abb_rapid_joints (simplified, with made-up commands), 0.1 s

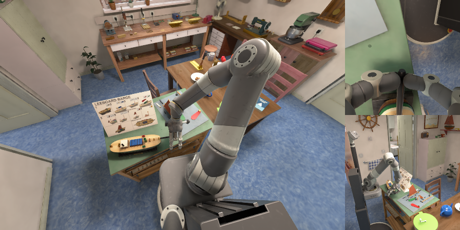R joints 42 39 51 137 -50 40 -148, 360 67 93, -20 13 -97, -98 2 21, 3, tips 0 -15 158, 30 95 176, 0 11 161, -30 95 176. Torso joints 831. Camera 11 142 869, 56 -12 -82, -20 -98 0
MoveAbsJ [42.1,39.1,51.2,137.0,-49.5,40.4,-147.7], v10, fine, tool0;
g_MoveTo 3.2;
Set_thumb [0.0,-15.3,158.1];
Set_index [30.3,94.9,176.0];
Set_middle [0.0,11.2,160.6];
Set_ring [-30.3,94.7,176.2];
Set_torso [830.6];

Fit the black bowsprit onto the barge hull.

MoveAbsJ [41.8,39.0,51.4,137.1,-49.4,40.4,-147.3], v30, fine, tool0;
g_MoveTo 0.1;
Set_thumb [0.0,-4.8,151.6];
Set_index [30.3,95.0,176.0];
Set_middle [0.0,-6.2,149.6];
Set_ring [-30.3,94.7,176.1];
